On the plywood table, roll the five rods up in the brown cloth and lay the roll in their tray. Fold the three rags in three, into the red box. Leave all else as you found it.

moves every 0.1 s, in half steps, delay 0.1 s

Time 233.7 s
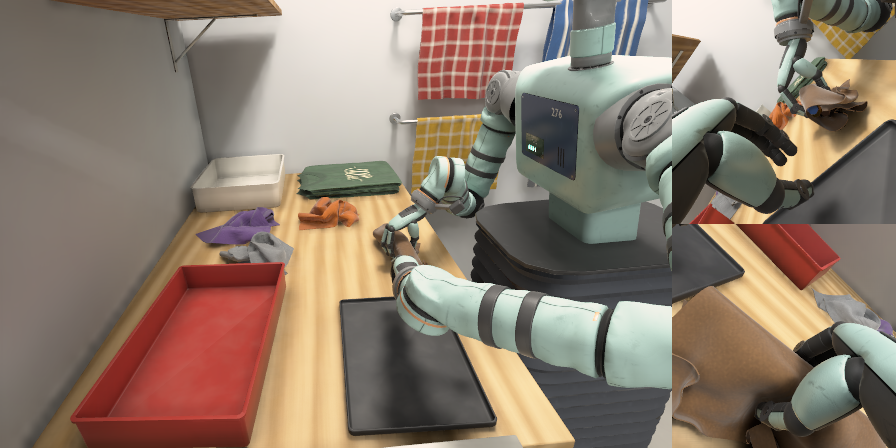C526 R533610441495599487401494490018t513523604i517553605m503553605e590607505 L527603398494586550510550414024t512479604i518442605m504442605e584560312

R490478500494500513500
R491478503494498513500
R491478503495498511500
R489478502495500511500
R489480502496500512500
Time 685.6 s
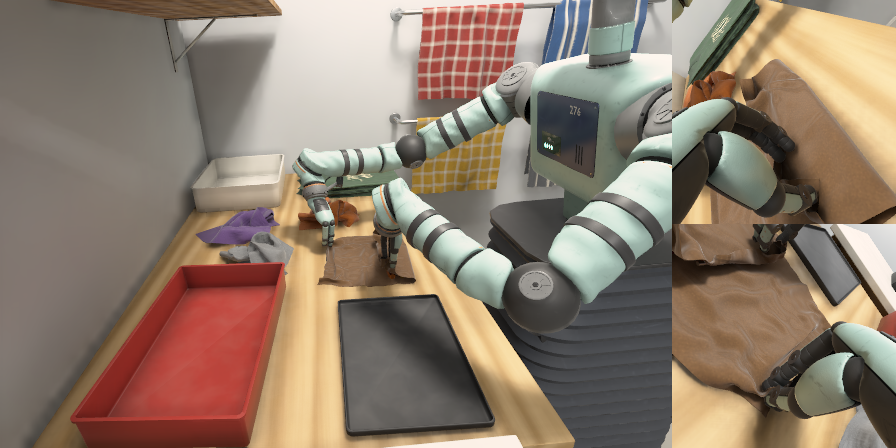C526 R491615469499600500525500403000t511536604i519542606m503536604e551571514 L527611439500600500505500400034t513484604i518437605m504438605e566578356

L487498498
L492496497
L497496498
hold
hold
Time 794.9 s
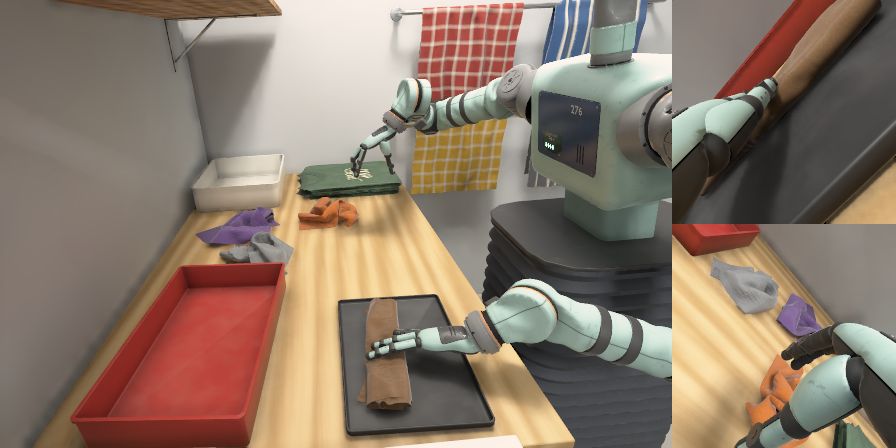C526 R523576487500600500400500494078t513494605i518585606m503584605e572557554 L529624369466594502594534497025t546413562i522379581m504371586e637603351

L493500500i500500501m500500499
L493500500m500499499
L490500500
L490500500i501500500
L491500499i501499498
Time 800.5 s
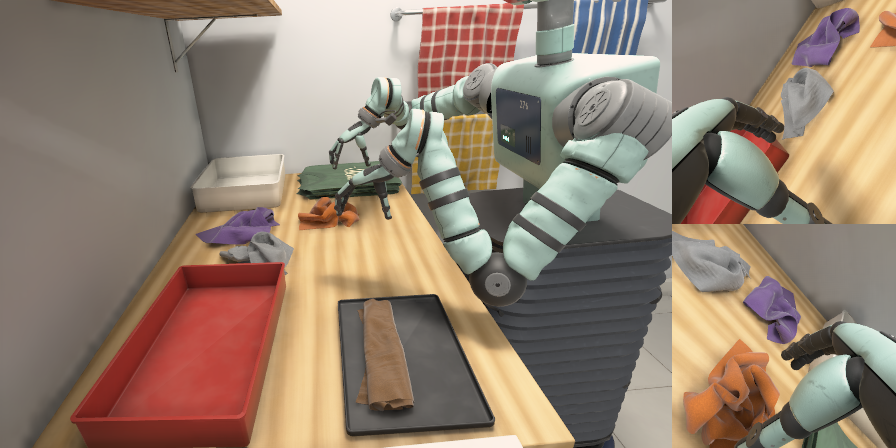C526 R507576511500600499400500494078t513494605i518585606m503584605e558557574 L511581438492600502597508476081t513511603i518411604m504410605e568595391

B511479500
hold
hold
hold
hold
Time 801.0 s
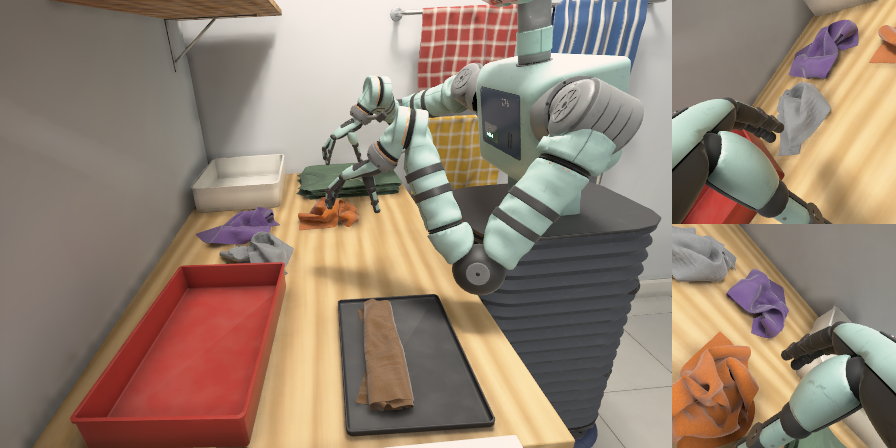C526 R504575516500600500400500494078t513494605i518585606m503584605e552557584 L508580443491600503597509477081t513511603i518411604m504410605e562596400

hold
hold
hold
hold
R498496496502492501500m500499500 L504498505t500499500i500503501m500501500e495496497
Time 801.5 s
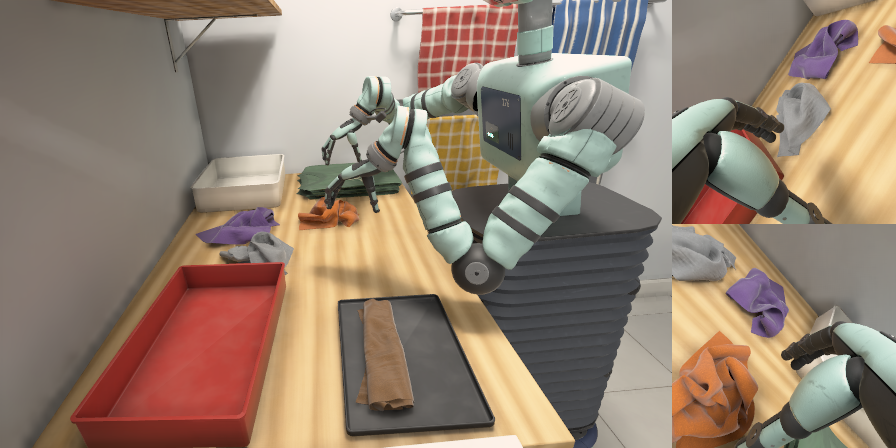C526 R504576517500600500400500494078t513494605i518585606m503584605e553557584 L507580444492600502597509477081t513511603i518411604m504410605e562595400

R490498498502482501500t500506500i500494500m500493500 L502502518500498500500t500494501i500511501m500507500e489492495
R482500497501474503500t500511500i500489500m500488500 L501504527t500489501i500516501m500512500e483486493
R478500497501468503500t500511500i500490500m500488500 L501506534499496497500t500485501i500513500m500511500e477482491
R477498498501466503500t500509499i500491499m500488500 L501508537t500487500i500512500m500512500e476482496
R478498497501466503500t500510500i500490500m500488500 L502506536501496498500t500488500i500513500m500512500e481488506
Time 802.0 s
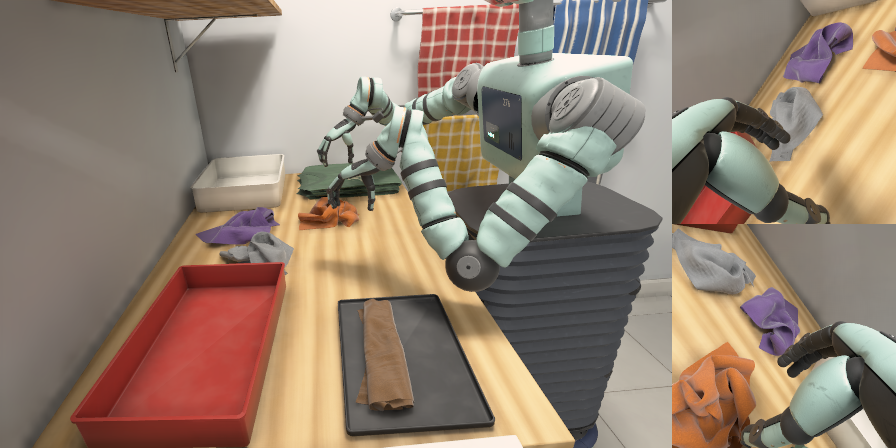C526 R499576516499600501404499472056t513505605i518574606m503572605e554562583 L507582451493600502597507479060t513498605i518427605m504422605e559593399

R479500495501466503500t500511500i500489500m500493500 L503506534501496498500t500488500i500511500m500512500e480486508
R478498497502464504500t500509500i500495500m500495500 L502506536501498498500t500490500i500505500m500511500e477480501
R478498497502464504500t500503500i500495500m500497500 L502506536501498498500t500496500i500502500m500505500e474476499
R476498496501466503500t500503500 L502506536501496498500t500497500i500501500m500504500e473476503
R477500494501466503500t500505499i500495499m500498499 L502506536501496498500i500502500m500501500e481482514
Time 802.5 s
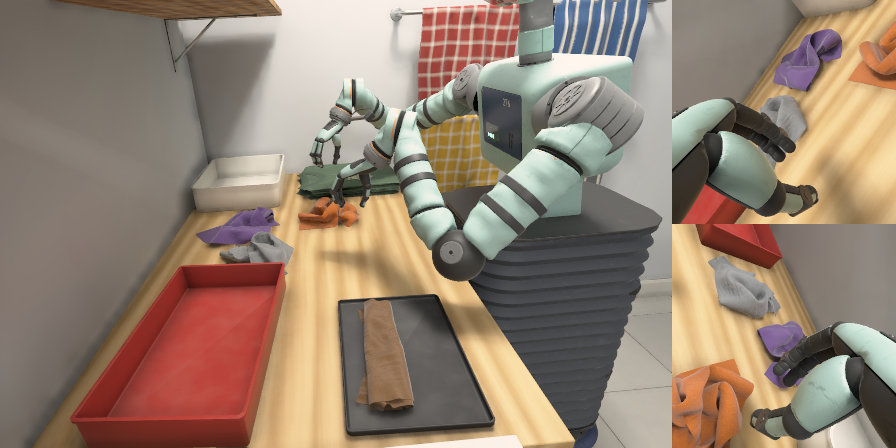C526 R492577516496600501419497441033t513516605i518562606m503562605e554566580 L507585462494600501598506482034t513484605i518439605m504437606e553588400

R479500495502464504500t500502500i500499500m500499500 L502506536501498498500t500492499i500507499m500504499e481482516
R479498495502464504500 L502506536501498498500t500498500i500501500m500501500e476476510
R479500495502466501500 L502506536501496498500i500498500e472472509
R481502492502466501500 L502506536499496497500t500502500e473470511
R482502490502466504500 L501506534e474468513
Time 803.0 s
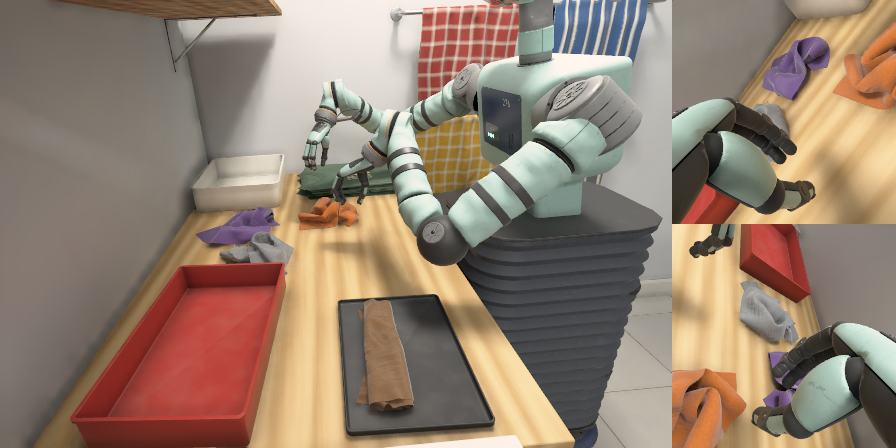C526 R485578515495600500444497417030t513518605i518561606m503560605e550568575 L507588472496600501599504486028t513481604i518440605m504440605e546582404

R485504490502466504500 L502506536501498498500t500501500e474468513
R486506488503466502500 L503506538501496498500e475468519
R487508484503466502500 L503506541501496498500e476466525
R486510481503464502500 L502508543501496498500e477464526
R490512479503464502500 L500508542501496498500e481466528
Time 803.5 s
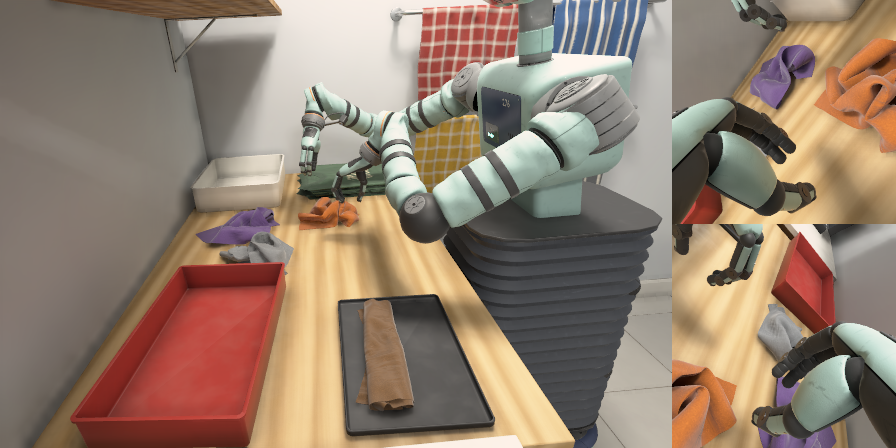C526 R480580511492600500475498403030t513518605i518561606m503560605e544568569 L507591484498600500599502489030t513482604i518439605m504440605e539573410

R492512477503466502500 L500508539501496498500e490478532
R492512477503466502500 L501510534501496498500
R494514477503466502500 L501510527
R494514477503466502500 L502508518
R493514475503466502500 L502504508500500500500
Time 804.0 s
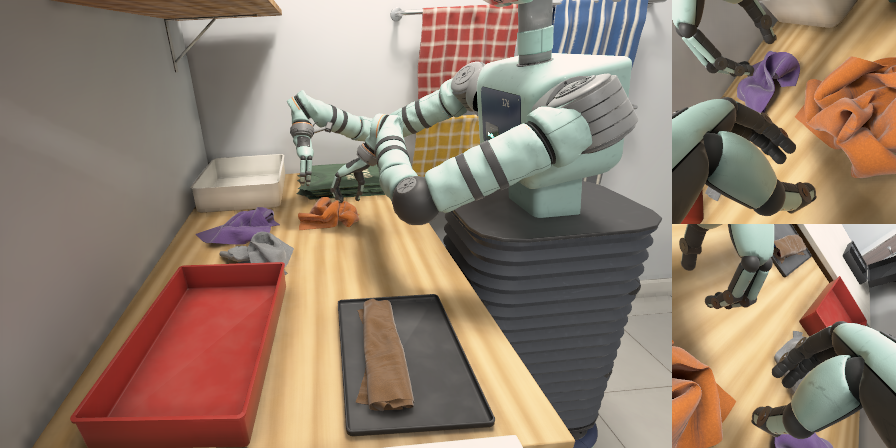C526 R477585506491600500509501400030t513518605i518561606m503560605e537567560 L506595494500600500600500492030t513482604i518439605m504440605e537568419

R494514477503466502500 L501502506
R495514479504466501500 L501504506
R495516482504466501500 L501504506
R496520485503466502500 L502506508
R497534486503466502500 L497518515
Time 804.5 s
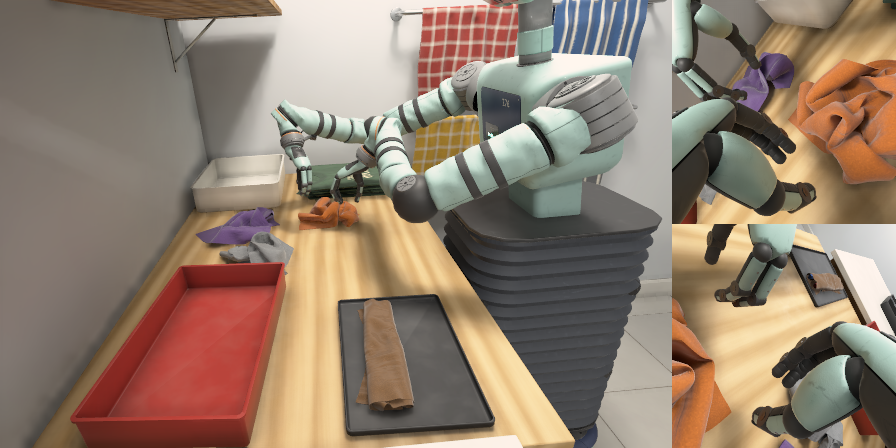C526 R475591500490600499542504409030t513518605i518561606m503560605e531564551 L506597496500600500600500492030t513482604i518439605m504440605e538568421

R500550490503468502500 L494528520
R502548494503474502500 L495526518
R503534499504484501500 L498518513
R504514501503492499500 L500508507
hold
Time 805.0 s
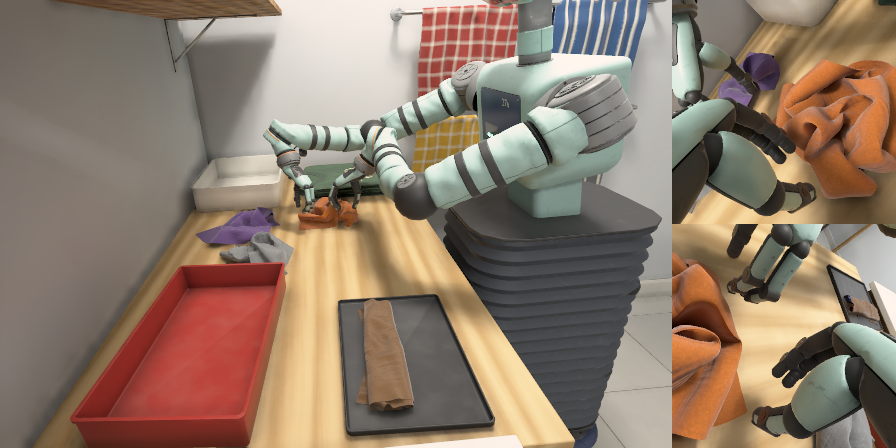C526 R474602499490599500562506422030t513518605i518561606m503560605e529565542 L504604501500600500600500493030t513482604i518439605m504440605e539569425

R504496498
hold
hold
R501502498500504500500 L503500499500496500500
R499508497500506500500 L506504502500490500500
R499512497498510499500 L507506505500486500500e503496514
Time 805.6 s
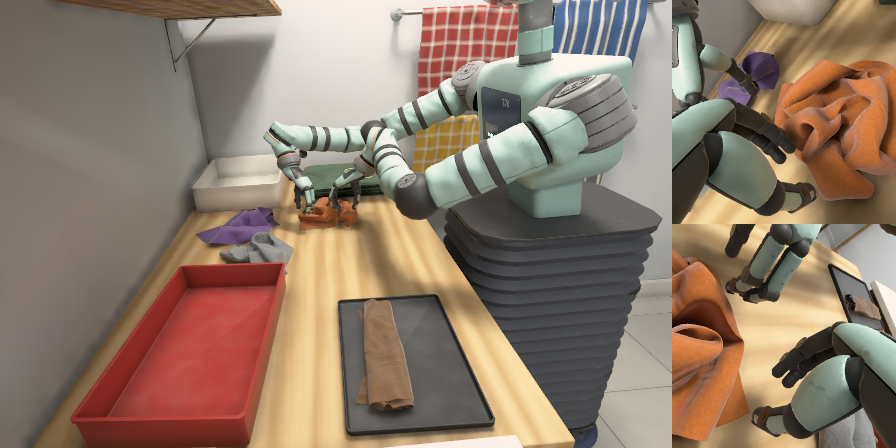C526 R474603499490599500561506421030t513518605i518561606m503560605e529565542 L504604501500600500600500495030t513482604i518439605m504440605e539569426

R499514497498512499500 L505510506502484501500e499490516
R499516497500512500500 L505510506502484501500e500492517
R499518494498512499500 L507510505500484500500e502492518
R499518497498512499500 L506512502501488498500e500492514
R502518501500508500500 L504514501501492498500e499492509
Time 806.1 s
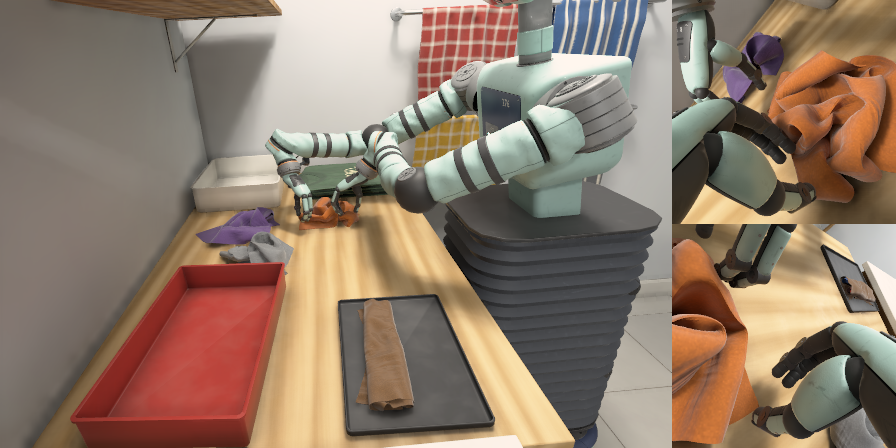C526 R473609498491600499552504415030t513518605i518561606m503560605e530568541 L505608503500600500600500510030t513482604i518439605m504440605e540568430

R503516502500506500500 L504514498500494500500e497492505
R504514505499506497500 L502514497e496492502
R504512508 L502516497e496492499
R505510513 L502516497e496492499
R505506513 L502512497e494492501
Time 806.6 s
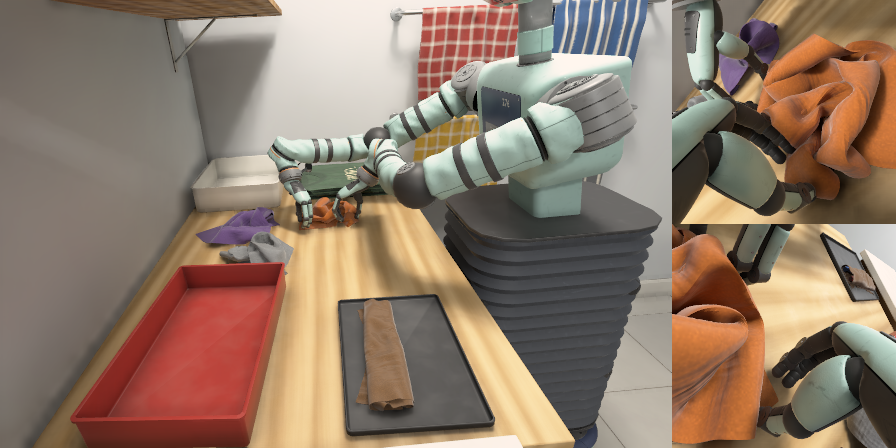C526 R473614500493600499548503412030t513518605i518561606m503560605e531570541 L506614503500600500599500513030t513482604i518439605m504440605e539566432

R504500508 L503506499e494490501
Le496492502
R504496501
R503496499 L502496497
hold
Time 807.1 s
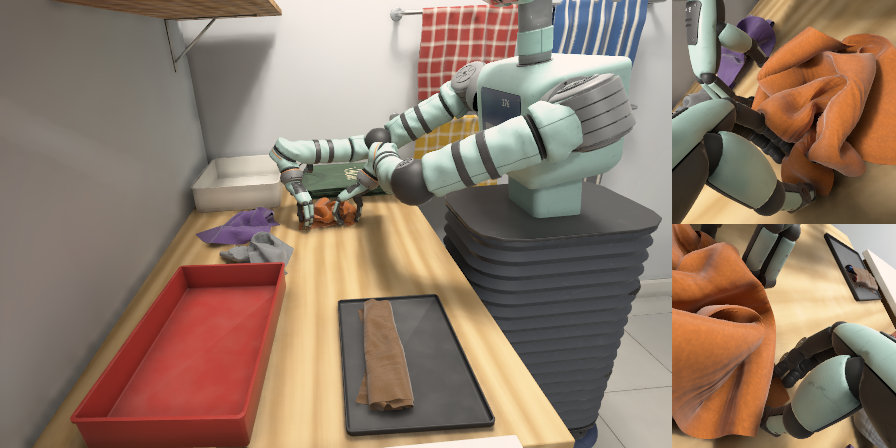C526 R474615502493600499548503412030t513518605i518561606m503560605e532571543 L506615503500600500599500513030t513482604i518439605m504440605e538564432

hold
hold
R503498499 L503500499i500500501
R503500499
R503500499 L501500498
R503500499 L501502498
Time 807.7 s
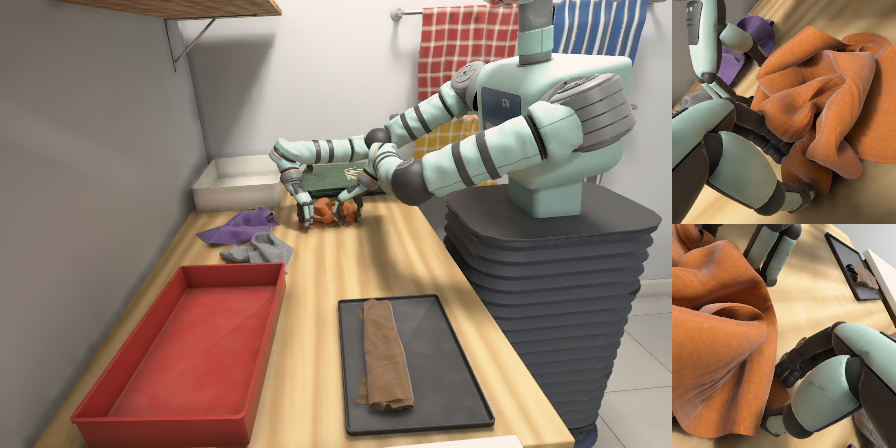C526 R474615502493600499548503412030t513518605i518561606m503560605e532571543 L506616503500600500599500513030t513482604i518439606m504440605e538564432

R501502498
hold
Li501500500
Li501500499
hold
hold
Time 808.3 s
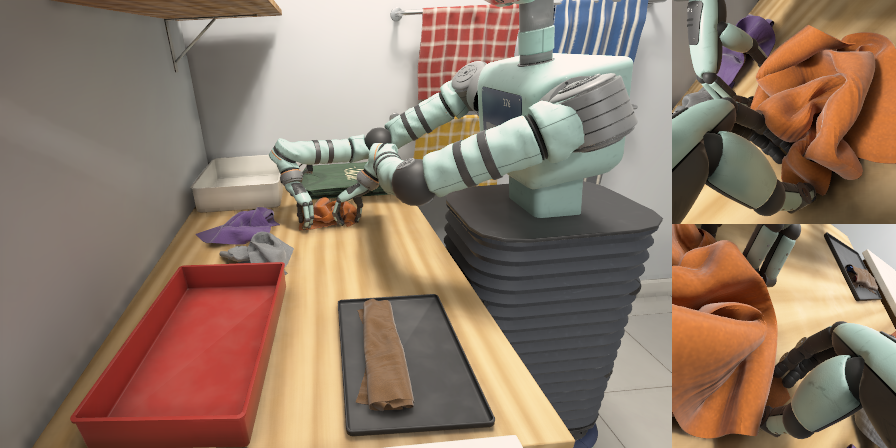C526 R474616502493600499548503412030t513518605i518560605m503560605e532571542 L506616503500600500599500513030t513482604i518440605m504440605e538564432

hold
Rt500503500i500497500m500497500 Lt500497500i500501501m500503500
Rt500505500i500495500m500495500 Lt500495500i500503501m500505500
Rt500506500m500495500 Li500504500m500506500
Rt500505500i500495500m500495500 L501502498t500495500i500506500m500506500
Rt500505500i500495500m500495500 Lt500496500i500506500m500506500
Rt500505500i500495500m500495500 Lt500496500i500506500m500506500
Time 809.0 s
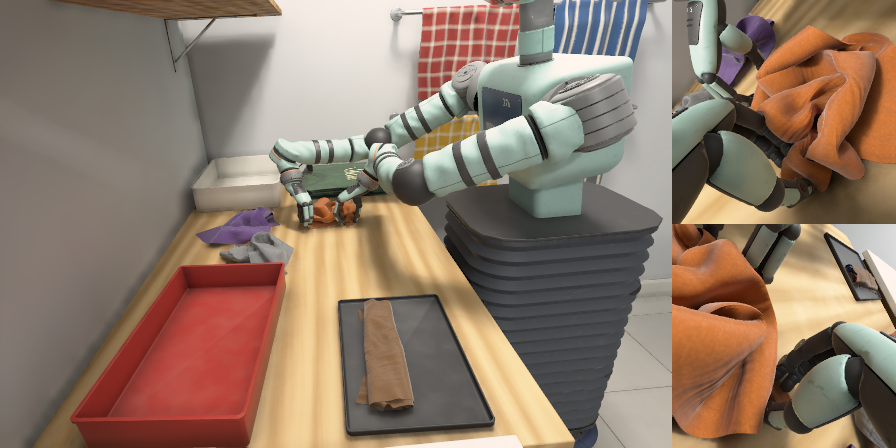C526 R474616502493600499548503412019t513524605i518556605m504555605e532571542 L506616503500600501599500513021t513477605i518442605m504446606e538564432

Rt500505500i500495500m500495500 Lt500495500i500507500m500506500
Rt500505500i500495500m500495500 Li499507500m500506500
Rt500505500i500495500m500495500 L504502498t500495500i499507500m500506500
Rt500506500i500495500m500495500 Lt499495500i500508499m500506499
Rt500506500i500494500m500495500 Lt499494500i500508499m500507499
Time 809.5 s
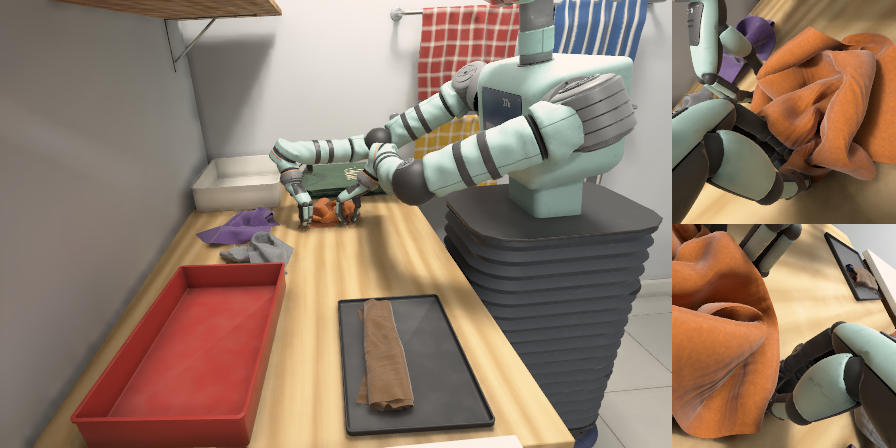C526 R474616502493600499548503412005t513531605i517549605m504547605e532571542 L506616503500600501599500513008t513472605i518450606m504454606e538564432

Rt500506500i500494500m500494500 L501502498t500493499i500508499m500506499
R503502499t500508499i500493499m500494499 Lt500496499m500505499
Rt500505499i500492498m500493499 Lt501486495i499509496m500505497
Rt501516495i499491497m500494497 Lt502475490i498515493m500508495
R502502501t502528490i498484493m501490495 L501500498t503468485i498518490m501511493
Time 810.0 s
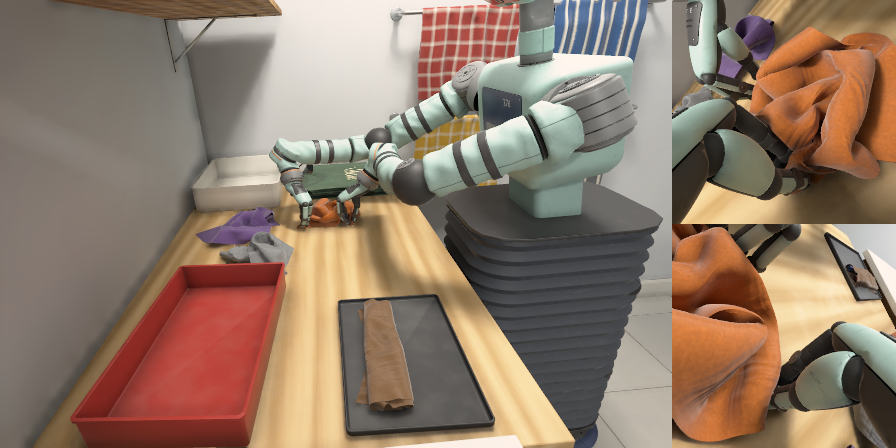C526 R474615502493600499548503412000t513532606i518544606m503543607e532571542 L506616503500600501599500513001t513471605i518457606m504459606e538564432

Rt503537483i497479489m502487492 Li497517491
Rm502487493 L501502498m502510495
R503500499
Lm501510494
R501502498
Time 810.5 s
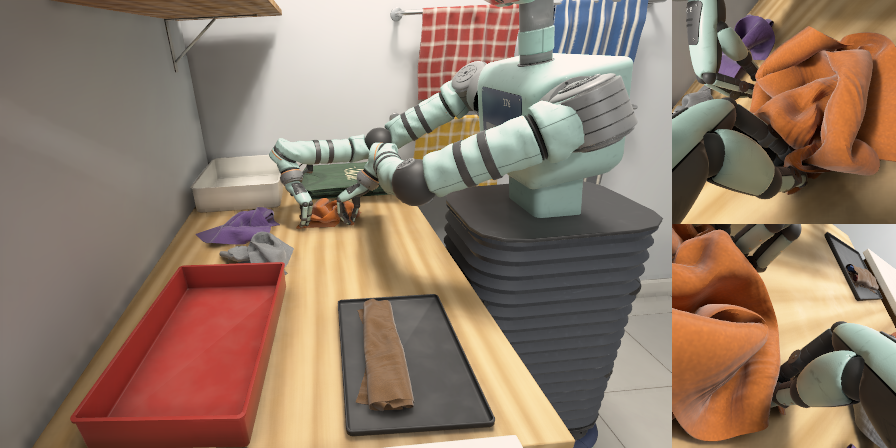C526 R474615502493600500548503412000t513533606i519544606m502542607e532571542 L506616503500600500599500513000t512469605i519458605m504459606e538564432

hold
L501500498
hold
L501502498
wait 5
R503488495499504502500 L503488492500502500500e490484493
R504472491499506502500 L506472485500504500500e479470481
R504454488499510502500 L510456478500508500500e478470472
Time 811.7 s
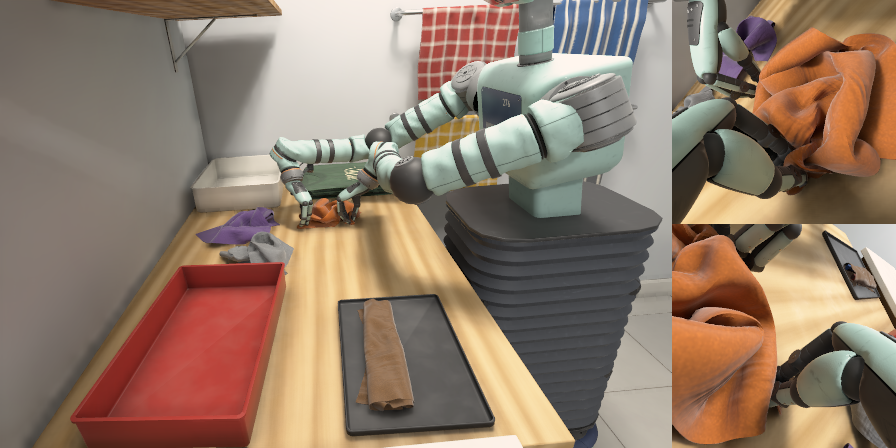C526 R474614502492600499546503411000t513533606i519544606m502542607e532571543 L506614502500600500599500512000t513468605i519458605m505459606e537563431

R506442485499512502500 L514444473500510500500e480474466
R507440486498516503500 L514440469499510502500
R510446490498518503500 L511444466498512503500
R510452492495520504500 L509450465498514503500
R509454494494522505500 L509452462497514505500
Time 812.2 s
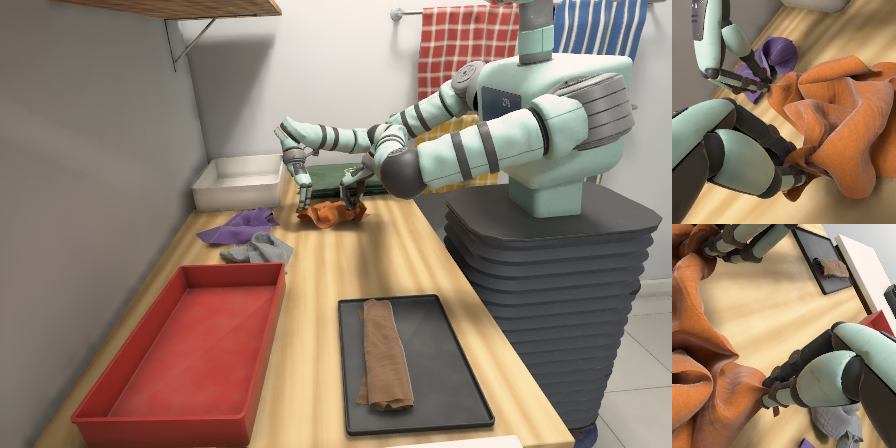C526 R475600498489599499533503406000t513534606i519544606m502542607e533569549 L509600494498600500600502501000t512468605i519458605m505459606e532556421

R509452494494524505500 L508452460498514506500
R511452495495524504500 L508452460498514506500e495492455
R511452495497524505500 L508452460497514505500e495492458
R511454495495522507500 L508452460497514505500
R511454495494522505500 L508452460498514506500
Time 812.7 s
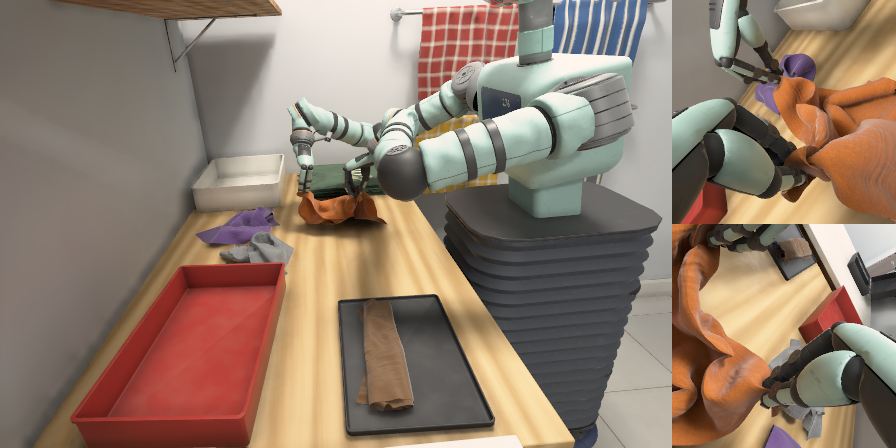C526 R477587497483599498510500400000t513534606i519543606m502542607e536569556 L511587484492600499599507487000t512468605i519458605m505459606e529551408

R511454495494524505500 L507452461498514506500
R511454495495524507500 L510452461498512506500
R511452495497522505500e501494506 L510452461497512508500
R511454495497522505500 L508454460495514507500
R513454492494522505500 L506452460497514505500
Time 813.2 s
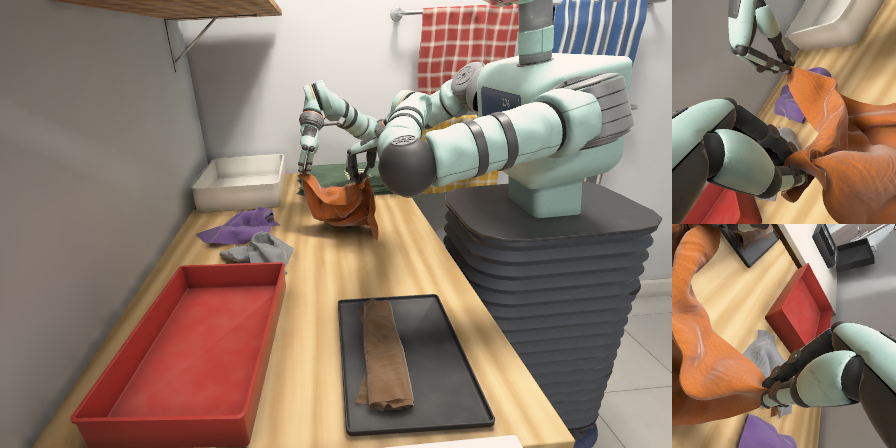C526 R479574496477597498488495401000t513534606i519543606m502542607e538568561 L512575473485599499596514474000t512468605i519458605m505459606e529544396

R515454489493522507500 L504452459497514508500
R518454488492522509500 L502454458496512509500
R525454485492520509500 L499456456495510511500
R529454483492520509500 L497454454494512513500
R527454482490520510500 L497454454494512513500
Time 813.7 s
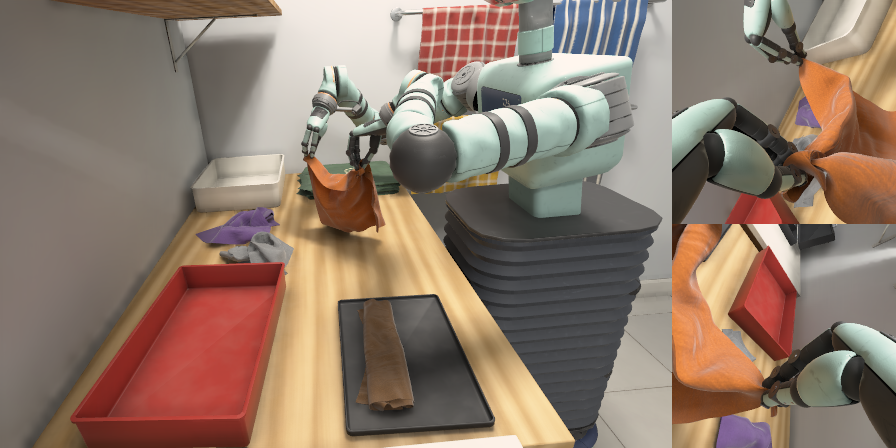C526 R484562493469595497468486406000t513534606i519543606m502541607e539565564 L512562461476597497590521462000t512468605i519458605m505459606e531538382

R527454482489520509500e495498497 L497454454495510514500
R530454482489520509500 L496454456495510514500
R528454481490520510500 L495456455494512513500e527496453
R527454482490520510500 L495456455494512513500e530498453
R530454482490518510500 L497456454494510513500e533496452
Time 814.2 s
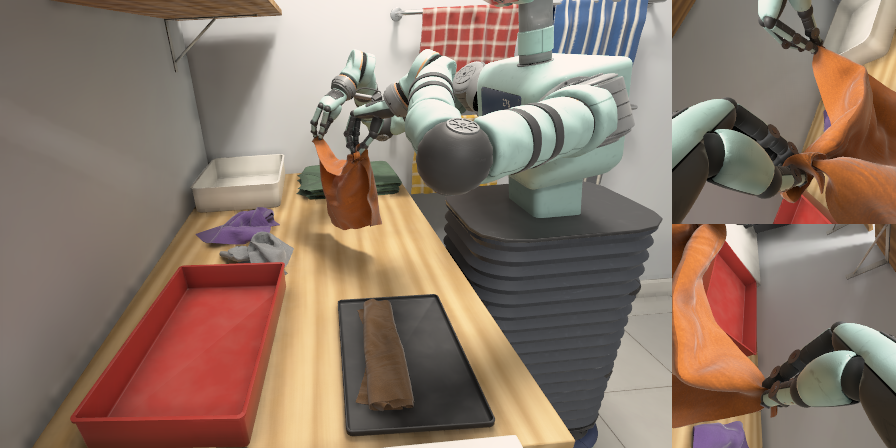C526 R491550488459591495452473417000t513534606i519543606m502541607e537562564 L510550449464593496582530451000t512468605i519458605m505459606e538534368

R530454482490518510500 L497454454494510513500
R529454483489520509500 L496454456495510514500
R529456483489520509500 L496456456494512515500
R528454481490520510500 L495454455494512515500
R528454481490520510500 L495456455494510513500
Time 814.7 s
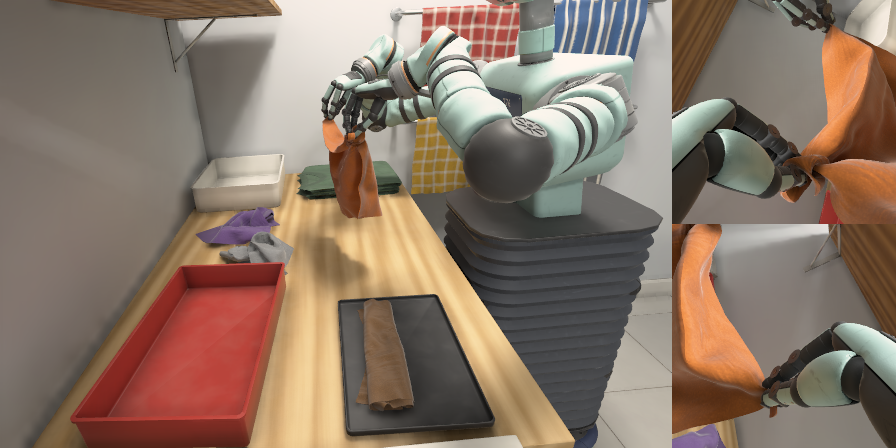C526 R498538483449586494440460430000t513534606i519543606m502541606e532554561 L508538436451587495571537440000t512468605i519458605m505459606e548531355

R527456482492518509500 L496458456494510513500
R524464487493514507500e478464475 L497464466496508509500
R517474493494510505500 L499474477497506508500
R508486498496506502500 L500488490
hold
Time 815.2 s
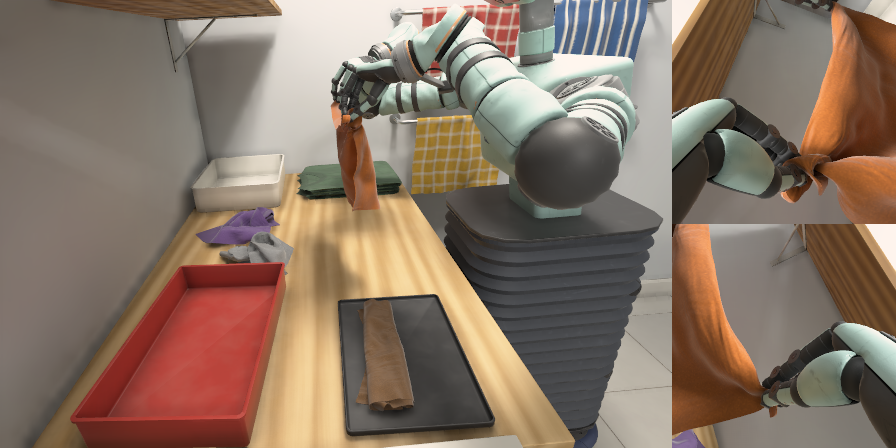C526 R503529480443582496435451442000t513534606i519543606m502541606e526543556 L506529426443582496563541433000t512468605i519459605m505459605e559530346

hold
L503496502
hold
hold
hold
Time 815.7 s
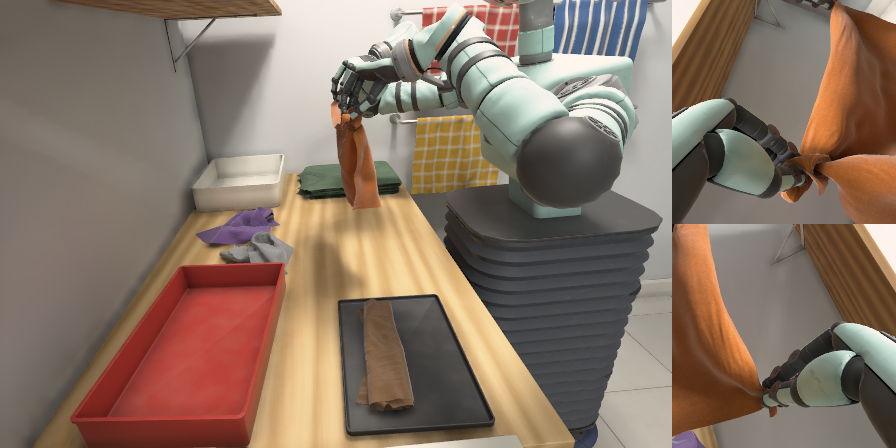C526 R503528480443582496434451443000t513534606i519543606m502541606e525542556 L506528426443582496563541433000t512468605i519459605m505459605e559530346

hold
hold
hold
R503496499
hold
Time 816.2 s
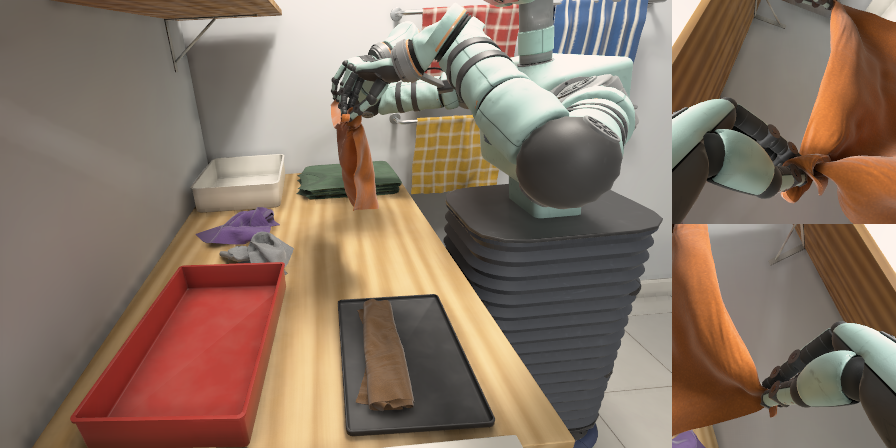C526 R503528480443582496434451443000t513534606i519543606m502541606e525542556 L506528426443582496563541434000t512468605i519459605m505459605e559530346

hold
hold
hold
R508506506502498494500 L507506507501500496500
R515518513504496488500 L513516514501500488500
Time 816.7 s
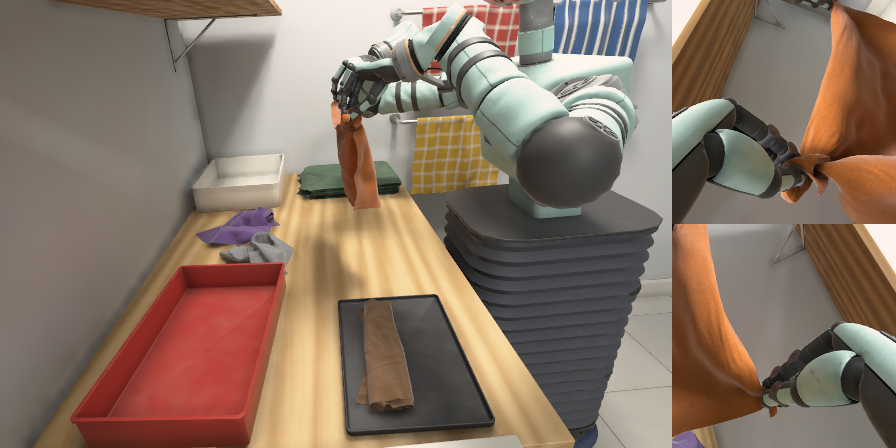C526 R503529480443582496434452442000t513534606i519543606m502541606e525542555 L506529427443582496563540434000t512468605i519459605m505459605e559530346

R521526519504496483500 L521524519501500481500
R524532522505494479500 L525532524502500477500
R525534524505492475500 L525534527503500475500
R525534524505492475500 L525536527501502474500
R524536522505492475500e518518523 L525536524501502474500
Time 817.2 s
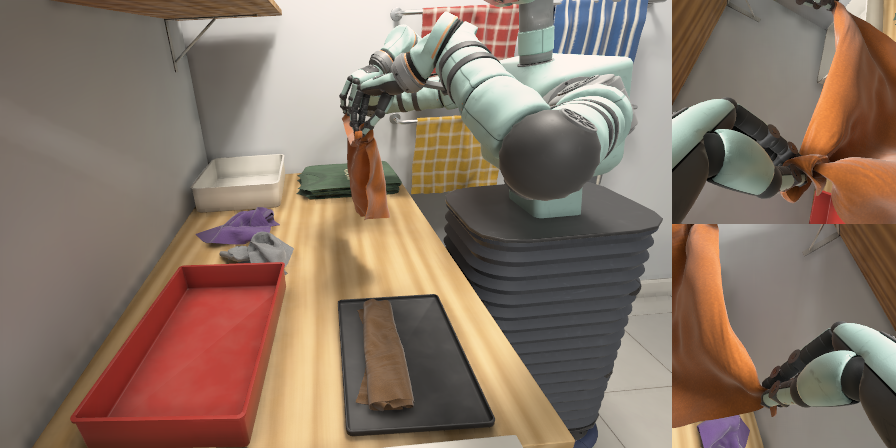C526 R509538485460592497430468436000t513534606i519543606m502541606e529543563 L512538433461592498570528434000t512468605i519458605m505459606e556528348

R524536519505492475500e518524520 L524538522503500475500
R523538516505490479500 L523538516502500480500
R523540516504490483500 L524540514501500484500
R523544513505490486500 L523542513500500486500e490530508
R520544509504490488500 L519544511501500488500
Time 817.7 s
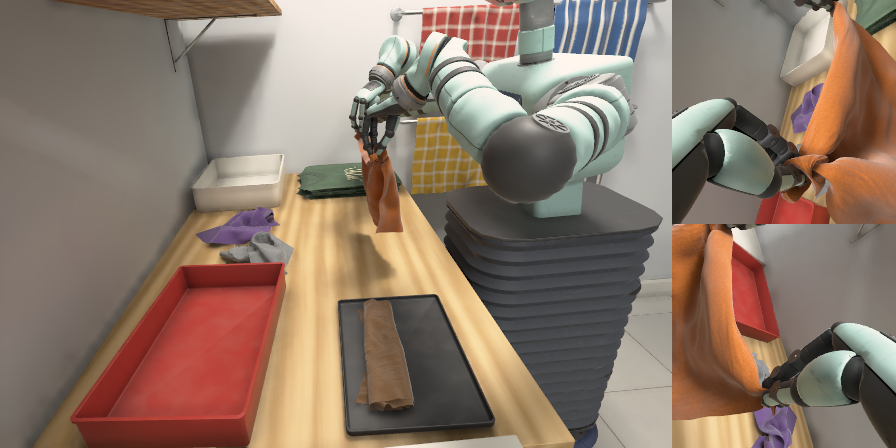C526 R516550490479598499431485429000t513535606i519543606m502541606e535549569 L519550438479598499574515434000t512468605i519458605m505459606e552530351

R519546508502490490500 L518546510501500488500
R515546506502490490500e525552503 L517546507501500488500
R511548505501492491500e527554497 L513546506501500491500
R505548503502496494500e527554497 L505548503
R496548502502498497500e527552492 L497550501499500497500
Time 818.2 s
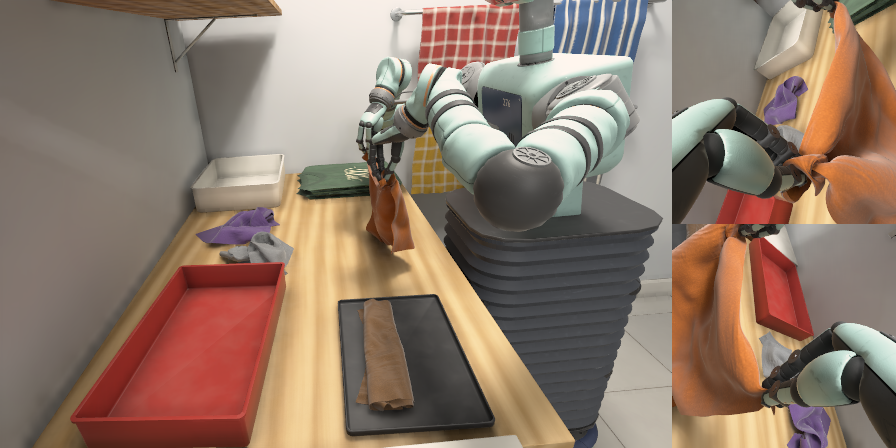C526 R520564492489599499437492423000t513535606i519543606m502540606e542562571 L523564440489599500575508434000t512468605i519458605m505459606e551539353

R490548500502500497500e527552489 L490548500499500497500
R484546499 L484546499
R478544500500502500500 L478544500501500498500
R474542499 L472540498
R470538498500504500500 L468538497
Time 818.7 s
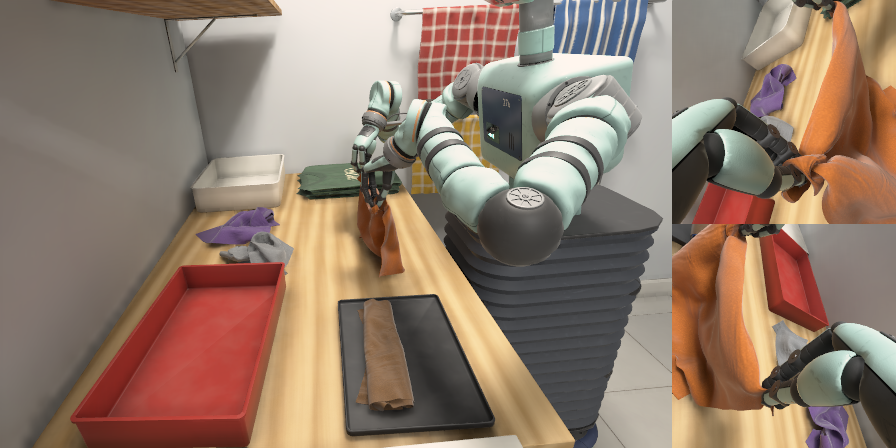C526 R515578492491600500436495423000t513535606i519543606m503538605e550575569 L518578440492600500575506434000t512468605i519458605m505459606e554551353

R465534498500506500500e516534477 L467536499
R465532498499504502500 L465534498
R465532498499504502500 L465532498
R462534498499506502500 L465532498
R462534498 L463532497
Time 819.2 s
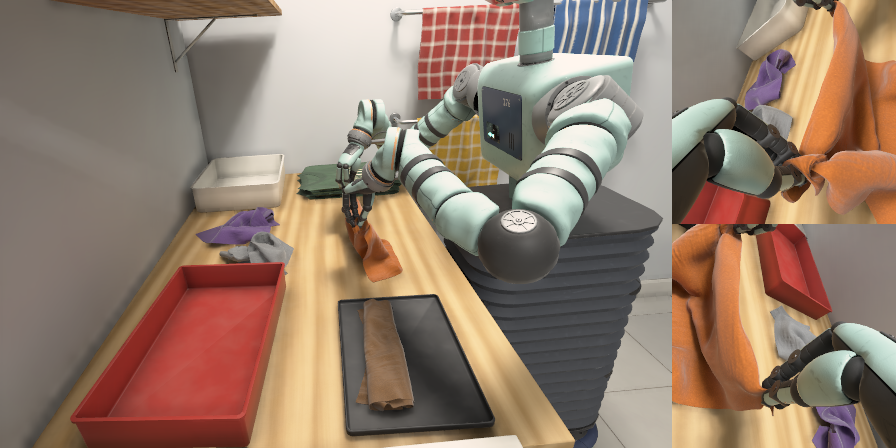C526 R504589491492600500433494426000t513535606i519543606m503538605e554584563 L508589439492600500575506434000t512468605i519458605m505459606e555559356

R465532498501504503500 L465532498
R465532498500506500500 L464532499499500502500
R464532499500506500500e502516477 L464534499
R464532499499506502500 L465534498500500500500
R465532498500508500500 L465532498501500498500
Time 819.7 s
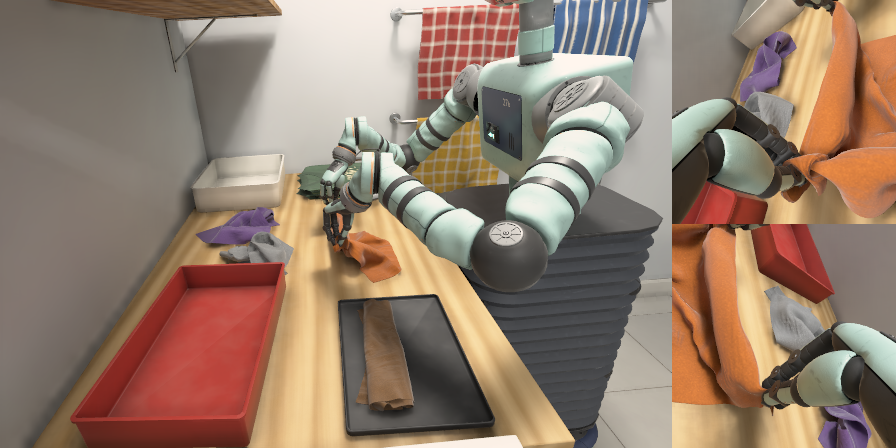C526 R494599491492600500430495429000t513535606i519543606m503538605e556588558 L497599439492600500575506434000t512468605i519458605m505459606e555564359

R465532498498510499500 L465532498
R463532497498510499500 L465534498500500500500
R463532497500510500500 L465534498499500497500
R467532499500508500500 L465532498
R474524499498506499500 L474524499
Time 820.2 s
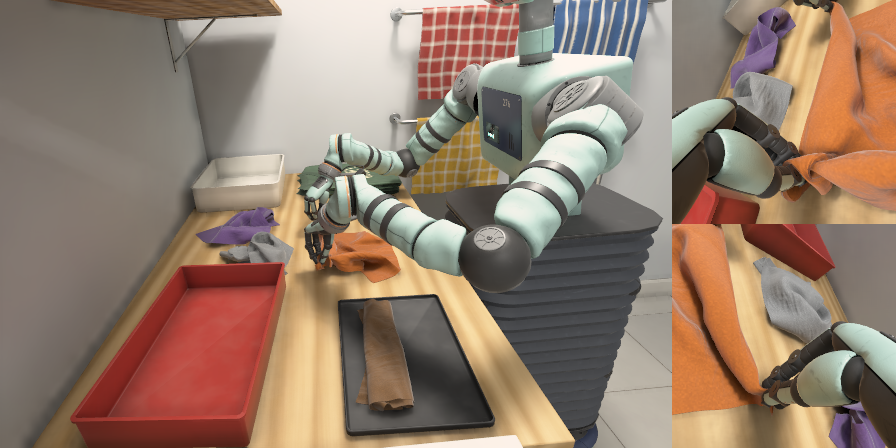C526 R483609490494600500424496435000t513535606i519543606m503538605e554590552 L486609438495600500575504434000t512468605i519458605m505459606e553568364

R483514500500506500500 L484514499
R493504500 L493506500500500500500
hold
hold
hold
hold
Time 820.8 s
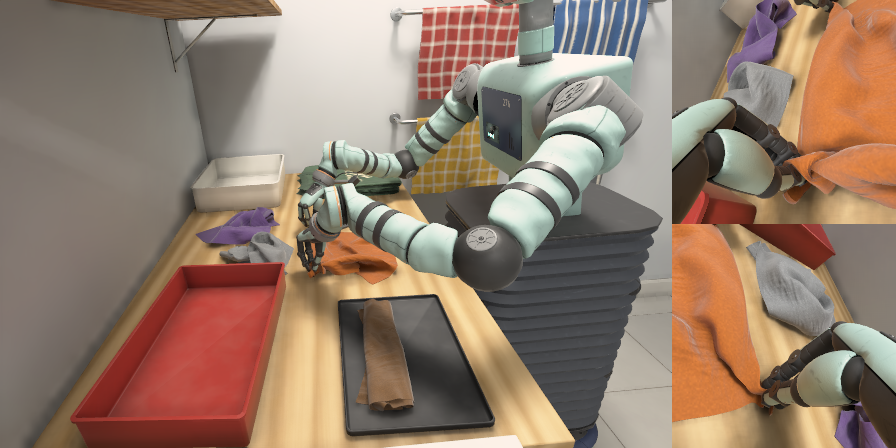C526 R480613490494600500422496437000t513535606i519543606m503538605e553591550 L483613438495600500575504434000t512468605i519458605m505459606e551569367

R500498500
R500496500
hold
R502496501
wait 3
Lt503477489i498512494m499507495
Lt501494497i499498499m499495499
